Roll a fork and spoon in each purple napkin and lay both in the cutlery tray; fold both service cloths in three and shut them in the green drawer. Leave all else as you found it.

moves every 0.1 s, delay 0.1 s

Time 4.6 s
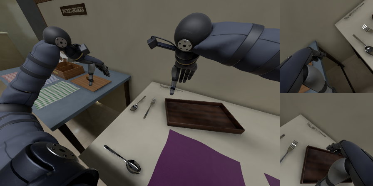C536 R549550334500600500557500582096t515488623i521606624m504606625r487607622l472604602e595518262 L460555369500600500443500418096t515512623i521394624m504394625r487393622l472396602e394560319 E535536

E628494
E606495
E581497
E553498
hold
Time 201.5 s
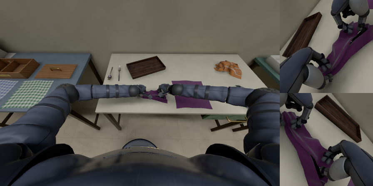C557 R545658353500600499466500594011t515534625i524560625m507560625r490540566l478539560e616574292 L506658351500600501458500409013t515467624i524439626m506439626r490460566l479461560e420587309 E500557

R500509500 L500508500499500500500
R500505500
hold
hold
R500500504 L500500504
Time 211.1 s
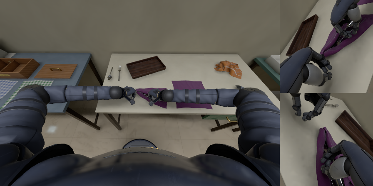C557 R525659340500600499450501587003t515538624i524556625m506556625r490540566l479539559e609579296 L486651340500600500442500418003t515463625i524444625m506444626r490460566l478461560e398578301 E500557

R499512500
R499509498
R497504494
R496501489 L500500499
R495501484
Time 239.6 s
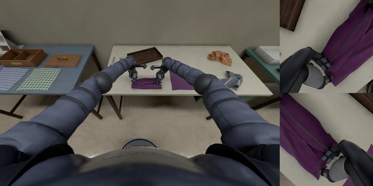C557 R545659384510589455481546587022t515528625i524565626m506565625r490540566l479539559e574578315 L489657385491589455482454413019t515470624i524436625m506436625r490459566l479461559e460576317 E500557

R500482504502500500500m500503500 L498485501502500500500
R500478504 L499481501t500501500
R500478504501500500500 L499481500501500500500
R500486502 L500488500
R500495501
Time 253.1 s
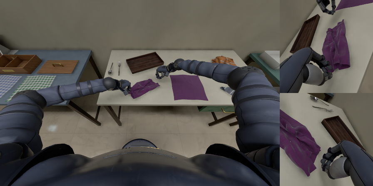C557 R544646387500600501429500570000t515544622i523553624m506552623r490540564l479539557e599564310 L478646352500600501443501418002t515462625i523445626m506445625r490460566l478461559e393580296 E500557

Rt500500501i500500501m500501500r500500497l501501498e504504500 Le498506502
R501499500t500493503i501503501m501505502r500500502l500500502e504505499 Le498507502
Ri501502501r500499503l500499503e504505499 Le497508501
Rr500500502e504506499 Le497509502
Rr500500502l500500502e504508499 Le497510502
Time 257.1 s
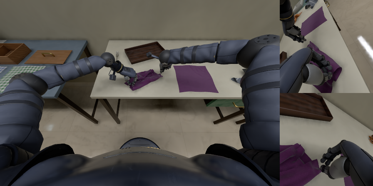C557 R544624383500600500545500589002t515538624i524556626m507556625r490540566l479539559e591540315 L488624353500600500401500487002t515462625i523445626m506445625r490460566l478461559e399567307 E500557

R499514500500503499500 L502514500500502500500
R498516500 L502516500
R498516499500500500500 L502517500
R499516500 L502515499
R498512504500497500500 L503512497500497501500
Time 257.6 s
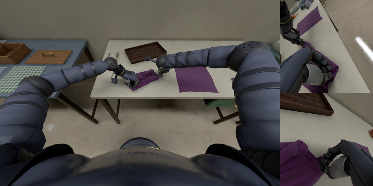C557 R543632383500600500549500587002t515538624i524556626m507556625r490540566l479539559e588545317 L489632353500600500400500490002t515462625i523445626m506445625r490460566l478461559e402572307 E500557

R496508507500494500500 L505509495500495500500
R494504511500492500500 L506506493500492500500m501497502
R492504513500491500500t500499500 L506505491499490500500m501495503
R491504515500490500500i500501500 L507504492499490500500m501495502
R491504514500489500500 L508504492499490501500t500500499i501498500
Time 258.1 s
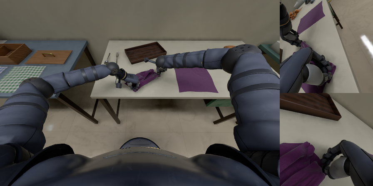C557 R540634389500600500537499593002t514538624i524555625m507556625r490540566l479539559e585548318 L492635351501600501403501477001t515462625i523446625m506446625r490460566l478461559e401573307 E500557

R490504513500489500500i500502500e491500503 L509504491500489501500
R489504512500489500500e492501502 L510503492500489500500m500495502
R489504512499489500500t502499500e492503502 L510503493499489500500i501497501
R488504512500490500500e493505501 L511503494499489500500
R487504511500490500500i500502501e491506502 L511503494499490500500
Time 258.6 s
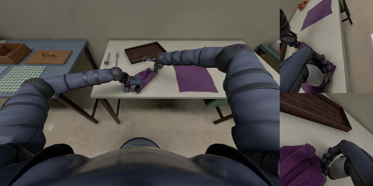C557 R534634395500600500517500598003t514538624i523555625m507556625r490540566l479539559e581549320 L497634346500600501409500458002t515462624i524445625m506445625r490460566l478461559e402574307 E500557

R487504510500489500500m500499500e491506502 L511504495499490500500
R487504509500489500500t501504499i500499500m500497499r500500499e491505502 L512504495500489500500i500498501
R487504508500489500500t502509498i500497499m499496498r500500497l500500497 L512504495500489501500
R486504507500489500500t502510497i500497499m499496498l501500497 L513504495499489501500
R486503505500489501500t501506498r500500497 L514504496499489500500i501497501m500495503
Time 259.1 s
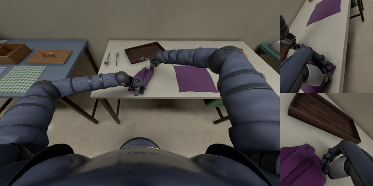C557 R527635400501600500497500600000t515542623i523553624m506553624r490540564l479539558e576551321 L503635344500600501419500441002t515462624i523445625m506444625r490460566l478461559e406578307 E500557

R487503504500490501500t501503499m500499500r500500497l501501498 L514504496499489500500t500500501e514508504
R486503504500490500500t501500500i500501500l500500498 L514504496499490500500
R485503503499489500500t501499500m500500501r500500497l500500498 L514504496500490501500
R485503502499489500500t501499501i500502501m500501501r499501498l500501498 L514504497500489501500i501497501
R486503501500489500500t501499501l500501500 L514504498499489500500
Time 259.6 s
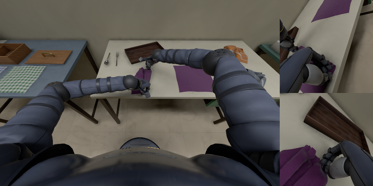C557 R520635402500600500478500597000t515543623i523553624m506553625r491540560l479539554e572554321 L511634342500600501433501426003t515462625i524444626m506444625r490460566l478461559e414582309 E500557

R486503500500489500500t501499501r500501501 L514504499499489500500m501496502
R486503500500489500500l500500502 L515504500499489500500i501498500
R485503500500489500500t501498501r500500502 L515504501499489500500
R486503499499490500500l500499502 L514504502499489501500i500498500
R485503497499489500500r500499502 L514504503500490501500i500499500
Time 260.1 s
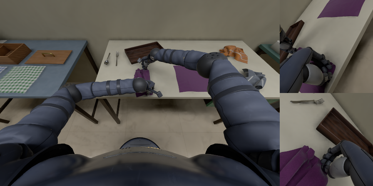C557 R512634403500600501458500591000t514542624i523554625m506553625r490541561l478540555e569557322 L519634341500600500450500414003t515462625i524443625m507444625r490460566l478461559e424587310 E500557

R486504497500489500500l501499502 L514504503500490500500
R486504496500489500500r500500502 L513504504499489500500
R486504495500489500500 L513504505499489500500
R486504495499489500500l500500501 L514504505500489500500i500500501
R487504494499489500500t501498500r500500501 L513504506500489500500
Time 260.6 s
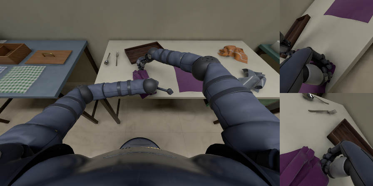C557 R505634401500600501441500581000t514541624i523554625m506553625r490541564l479539558e565561322 L526634343500600500468500405003t515462625i524443625m507444625r490460566l478461559e436590311 E500557

R487504493500490500500 L513504506499489500500t501501499e522500501
R487504493500490500500 L512504507499489500500m500495502
R488503493499490500500 L511504508500490501500
R493503495499493501500 L507504505500494501500
Lt499500501m500495503
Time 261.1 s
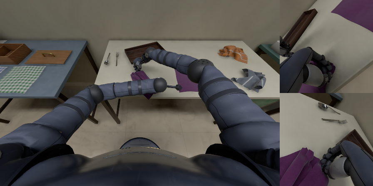C557 R498634397500600500427500568000t514540623i523553624m506553625r490541565l479539558e562564321 L533634346500600501486500401003t516463624i524445625m506444625r490460566l478461559e448591312 E500557

hold
hold
Lm500496502
R500503500 L499502501i500498500
L499488501
L499473501499501500500i500498500
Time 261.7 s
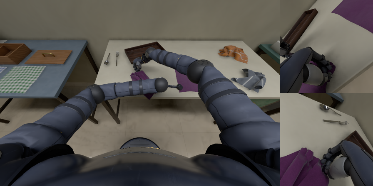C557 R498634397499600500426499568000t514540623i523553625m506553625r490541565l479539558e562565321 L533634346499600500486500401005t515463625i524444626m506442626r490460566l478461559e449590311 E500557

L499469500500502499500i500501500m500501500
L497473499500502500500m500503499
L495482498501503500500m500504498e493490506
Re499497501 L492489498502504499500
L488492498502504499500
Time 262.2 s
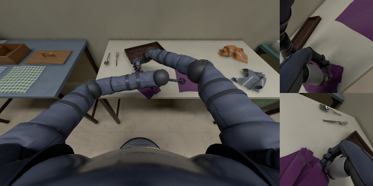C557 R497634397499600500426499568000t514540623i523553625m506553625r490541565l479539558e562565321 L531620346500600502482502402004t515463625i524444626m506444626r490460566l478461559e447585314 E500557

L483492498502504500500
L478493497502504500500
L473494496502503499500
L468495496502503499500
L464495496502504499500
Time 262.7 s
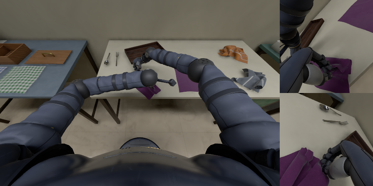C557 R497634397499600500426500567000t515540623i523553625m506553625r490541565l479539558e562564321 L519616344502600506475506403003t515463625i524444626m506444625r490460566l478461559e434584314 E500557

L459496495502504499500e455495489
L455497494502504500500e451493485
L451497494502504500500e448492479
L449497494502503499500e445490473
L447497494502503499500e444487467
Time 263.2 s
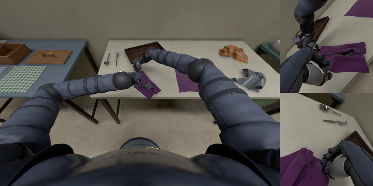C557 R498635397500600500426500567000t515540623i523553625m506553625r490541565l479539558e562564321 L495614341504599510468511406003t515463625i524444626m506444625r490460566l478461559e408582306 E500557

L447498494502503500500e446485462
L447499494501503500500e451481458
L447499495501503499500e454477453
L447500495502503499500e458473449
L447500494502503500500
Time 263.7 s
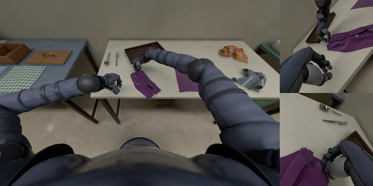C557 R498634397500600500426500568000t515540623i523553625m506553625r490541565l479539558e562564321 L465612338506599514463515408003t515463625i524444626m506444625r490460566l478461559e379572284 E500557

L446500494501503500500
L450500495501502499500
L470500497
L491500500
hold
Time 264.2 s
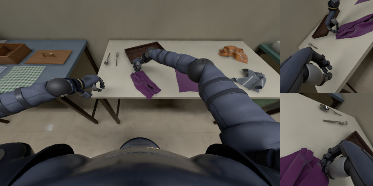C557 R498634397500600500426500567000t515540623i523553625m506553625r490541565l479539558e562564321 L443612335507598516460518410003t515463625i524444626m506444625r490460566l478461559e365557259 E500557

hold
hold
hold
L499501500
L500502501
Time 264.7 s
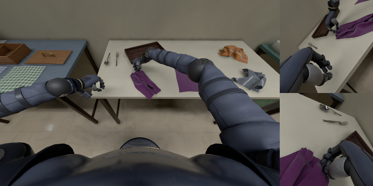C557 R498634397500600500426500567000t515540624i523553625m506553625r490541565l479539558e562564321 L443612335507598516460518410003t515463625i524444626m506444625r490460566l478461559e365557259 E500557

hold
hold
hold
R499494499
R498485498
R498478498
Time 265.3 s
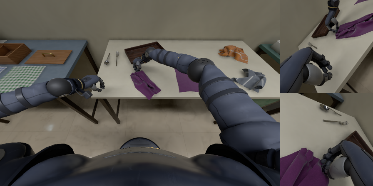C557 R497634397500600500426500567000t515540624i523554625m506553625r490541565l479539558e562563321 L443613335507598516460517410003t515463625i524444626m506444625r490460566l478461559e365557259 E500557

R498478496t500498501i501501501m500503501r500500501l500500501
R494487491
R490497486i500501500m500502500
R489502484
R490503486
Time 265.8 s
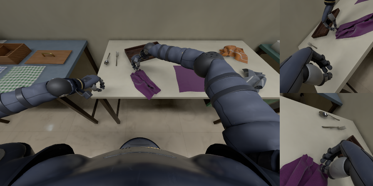C557 R494626393500600500426500568003t515538625i524555626m506556626r490541566l478539559e566557322 L443613335507598516460517410003t515463625i524444626m506444625r490460566l478461559e365557259 E500557

R493507491
R497511496
R500513499 L500500500
R501513500
R500514499e494505501
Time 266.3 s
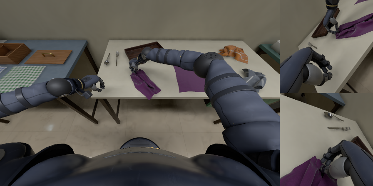C557 R491630389500600500426500568003t515537625i523556625m506556625r490541566l478539559e566558321 L443613335507598516460517410003t515463625i524444626m506444625r490460566l478461559e365557259 E500557

R499512499500499500500e495504500
R495507495500495499500
R491504488500491499500
R490504485500489500500
R490504485500488500500i501502501
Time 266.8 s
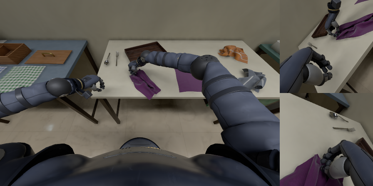C557 R489634386500600500422500562002t515538625i523555625m506556625r490541566l478539559e564560322 L443613336507598516460518410003t515463625i524444626m506444625r490460566l478461559e365557259 E500557

R490504484499488500500
R491504483499488500500t501500500
R492504482500488500500
R493504482500488499500i501503501
R494504482499489499500
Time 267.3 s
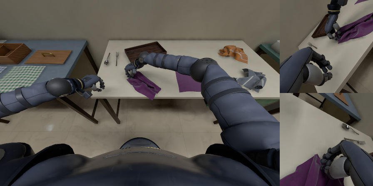C557 R484634378499600501410499543002t515538624i524554625m506556625r490541566l478539559e565563321 L443613335507598516460517410003t515463625i524444626m506444625r490460566l478461559e365557259 E500557

R494504482499489500500i501504501
R495504482499488500500
R496504481499488499500
R497504480500488499500e503501499
R498504480500488500500e502502500
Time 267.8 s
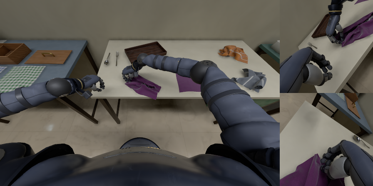C557 R480634369500600500403500523002t515538624i524555625m506556625r490541566l478539559e566566320 L443613335507598516460517410003t515463625i524444626m506444625r490460566l478461559e365557259 E500557

R499504481499488500500i501504502
R500504480499488499500
R501504480500489499500
R502505480500488499500
R503505481499488499500
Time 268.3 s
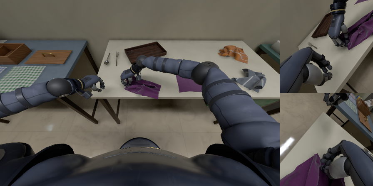C557 R479634359500600501400500502002t515538624i524555626m506556625r490541566l478539559e568567320 L443613335507598516460517410003t515463625i524444626m506444625r490460566l478461559e365557259 E500557

R504505482499489500500
R503505488499493500500i500504501
hold
Ri501505501
hold
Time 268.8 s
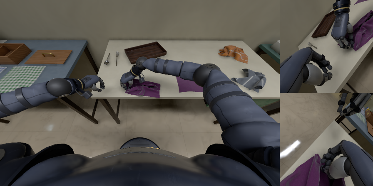C557 R480634352499600500401499487002t515538624i523555625m506556625r490541566l478539559e570568319 L443613335507598516460517410003t515463625i524444626m506444625r490460566l478461559e365557259 E500557

R501504498 Lt500503500i500497500m500496500
R501504492500498499500 Lt500508500i500492500m500491500
R501504486500496499500 Li500492500m500492500
R500504484500495499500e503498500
R500504486500494499500
R500504490500494499500
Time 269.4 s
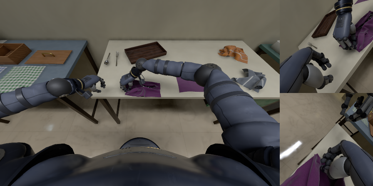C557 R480634348499600500402499482003t515538624i524556625m506556625r490541566l478539559e571568319 L443613335507598516460517410019t514470625i524436626m506436625r490460566l478461559e365557259 E500557

R501503492500495500500
R501495495500498500500
R501486497500501499500 L500500500
R501477499500503499500i500499500
R502474500500505500500t500496500i499501499m500504500 Lt500503500i500497500m500497500
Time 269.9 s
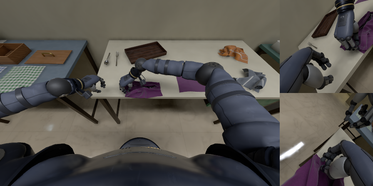C557 R480631344500600500403500477005t515538624i524560627m506556625r490541566l478539559e572566319 L443613335507598516460517410020t515470625i524436626m506436625r490460566l478461559e365557259 E500557

R503478500500508501500t500487500i499509499m500513500e511483501 Lt500512500i500489500m500489500
R504485500501512502500t500480500i499515499m500519500e516484499 L502500500501500500500i500489500m500489500
R507491500501515503500i500515500m500515500e517487498 L503501501501499500500
R509494500501517503500 L505501501501499500500
R512494501502517503500 L506500501501499500500
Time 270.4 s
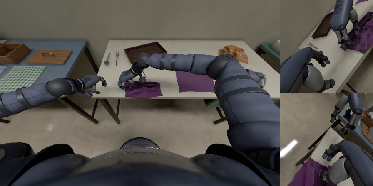C557 R482621344498600501400498495037t515520625i523573625m506574625r490541566l478539559e579558319 L443613336507598517460518410042t514481625i524425626m506425625r490460566l478461559e365558259 E500557

R514496500502517504500i500501500 L507500501501499499500
R517496500502517504500 L509501502501499499500
R520496500501517503500 L511501503501499500500
R522497500501517503500 L512501503501499500500
R524497500501518503500e526504487 L513502503502498500500
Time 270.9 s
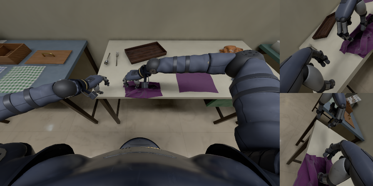C557 R490619344492599507404491528044t515517624i524576626m506576625r490541566l478539559e591552315 L448613337508598519462520410043t514482625i524424626m506424625r490460566l478461559e367561263 E500557

R527497500501518504500e528508484 L515502503
R529497501502517504500 L516502504501499499500
R531498502502517503500 L517502505501499499500
R534499501502518503500 L517502504501499500500
R536499501501518503500 L518502504501499500500e511510518
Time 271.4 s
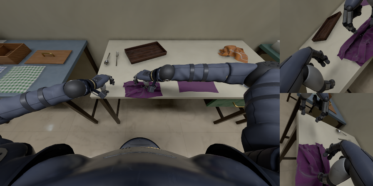C557 R505617345489598513420483557044t515517624i524576626m506576625r490541566l478539559e607557306 L456614339508597521465523409043t514482625i524424626m506424625r490460566l478461559e371568271 E500557

R537499501501517503500 L519502505501499500500
R539499501502517503500 L520503506501499500500
R542500501502517503500 L521504505501499499500
R544500502501517503500e524500469 L522503505501499499500
R541500502501516503500e521496472 L520502505501498500500
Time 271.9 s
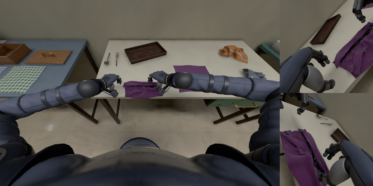C557 R527616346488597520445476580044t515517624i524576626m506576625r490541566l478539559e622563289 L467616342508597523467525409043t514482625i524424626m506424625r490460566l478461559e378575281 E500557

R525500501501509502500 L512501503501499500500
R508501500500503500500
L500500500
hold
hold
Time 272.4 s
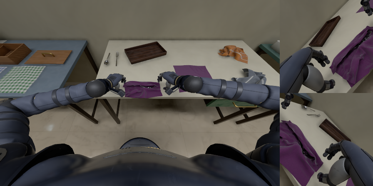C557 R538616346489597523458474587044t515517624i524576626m506576625r490541566l478539559e627562282 L473616343508597524468526409043t515482625i524424626m506424625r490460566l478461559e383579285 E500557

hold
hold
L500500499
hold
hold
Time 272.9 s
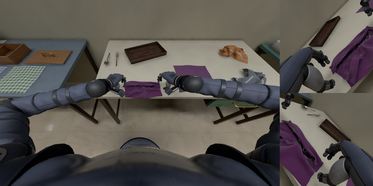C557 R538616346489597523458474587044t515517624i524576626m506576625r490541566l478539559e627561282 L473616343508597524468526409043t515482625i524424626m506424625r490460566l478461559e383579285 E500557

hold
B496500500
B484500500
B468500500
R500497495501500500500 B456500501
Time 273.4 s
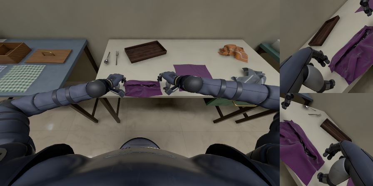C558 R538617345489597522458475587044t515517624i524576626m506576625r490541566l478539559e627561281 L473617342508597524468525409043t515482625i524424626m506424625r490460566l478461559e383579285 E500557

L500496494 B451500501
B454500501
B465500500
B480500500
hold
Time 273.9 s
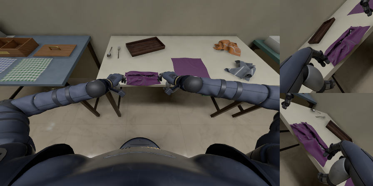C557 R538616347489596524458474587044t515517624i524576626m506576625r490541566l478539559e627562284 L473616344508596525468526409043t515482625i524424626m506424625r490460566l478461559e383579288 E500557

hold
hold
hold
hold
hold
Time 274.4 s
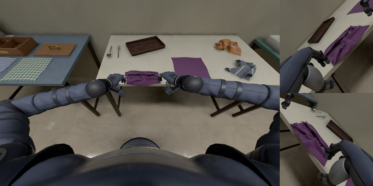C557 R538616346489597523458474587044t515517624i524576626m506576625r490541566l478539559e627562282 L473616343508597524468526409043t515482625i524424626m506424625r490460566l478461559e383579285 E500557

hold
R500500501
hold
hold
R499507499506502502500 L505507500507499498500
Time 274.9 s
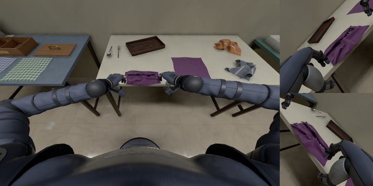C557 R538616346489597523458474587044t515517624i524576626m506576625r490541566l478539559e627561282 L473616343508597524468526409043t515482625i524424626m506424625r490460566l478461559e383579285 E500557

R498514498513504505500 L509514500513498496500
R498516496515505506500 L511516500515498496500
R498516496515505506500 L511515500516498496500
R497516497515504506500 L511516500515498495500
R497516498515504505500 L511516500515498495500
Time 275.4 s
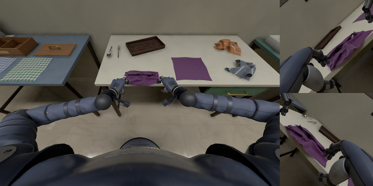C557 R537623346483587546468451581044t515517624i524576626m506576625r490541566l478539559e627573276 L478623344514587547473549417043t515482625i524424626m506424625r490460566l478461559e386590280 E500557

R497516498515505505500 L511516500516498495500e513524487
R497516498516505506500 L512516500516498495500
R497516498516504506500e488526492 L511516501516497496500
R497515498514504505500 L511515500514498496500
R497509499509502503500 L507509500509499498500
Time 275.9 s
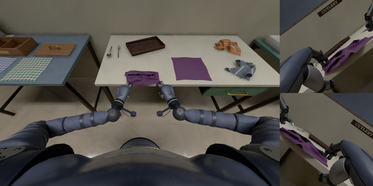C557 R535632346480568570481427566044t515517624i524576626m506576625r490541566l478539559e622588270 L485632345519568571482573434043t515482625i524424626m506424625r490460566l478461559e393604272 E500557

hold
hold
hold
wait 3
L499499500
hold
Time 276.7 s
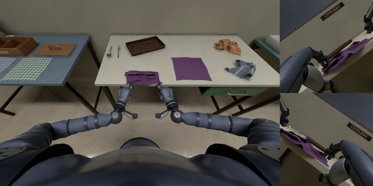C557 R535633346480564574483423562044t515517624i524576626m506576625r490541566l478539559e620592269 L486633345519564574483577438043t515482625i524424626m506424625r490460566l478461559e396607271 E500557

hold
hold
R504505507 L504507506
R507510515 L508514513
R506510519 L508513516
R504507519 L505510517
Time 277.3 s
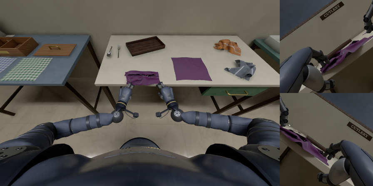C557 R536635349480564574483423562044t515517624i524576626m506576625r490541566l478539559e620592270 L487636348519564574483577438043t515482625i524424626m506424625r490460566l478461559e399608272 E500557

R502504520 L502506518
R500502520 L500502519
R499502518 L499501517
R500502515e495500509 L500501514e503497508
R500504508e496500507 L500502508e502498506
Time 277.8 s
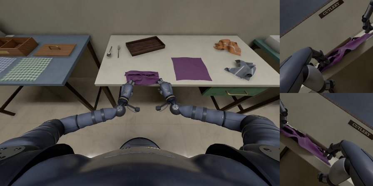C557 R537638360479564574483423562044t515517624i524576626m506576625r490541566l478539559e617594274 L489639358519564574483577438043t515482625i524424626m506424625r490460566l478461559e403609276 E500557

R500506502 L500504503
R500507500 L500504500
R500506499 L500503499
R500503498
R500501497 L499501498
